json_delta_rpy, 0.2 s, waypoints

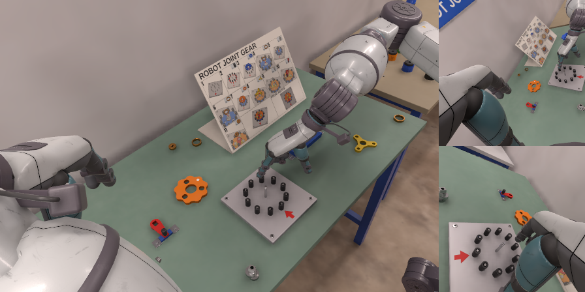R 618 65 98, 0 0 -100, 81 58 0, 81, tips 21 -11 153, 21 128 153, 9 54 93. L 669 560 479, 0 0 -100, -61 79 0, 119, tips 21 14 152, 30 -130 154, 6 -130 154. Base. Camera 380 644 820, 45 -56 -70, -83 -55 -9

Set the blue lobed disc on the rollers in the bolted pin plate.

{"right": {"grip": 0.72, "thumb": {"thumb_x": -0.3, "thumb_y": -2.5, "thumb_z": -0.6}, "index": {"index_x": -0.1, "index_y": 2.0, "index_z": -0.7}, "middle": {"middle_x": 0.0, "middle_y": 0.1, "middle_z": 0.0}}, "left": {"thumb": {"thumb_x": -0.1, "thumb_y": 0.0, "thumb_z": 0.0}}, "base": {"forward": -0.2, "left": 0.0, "turn_left": 0.0}}
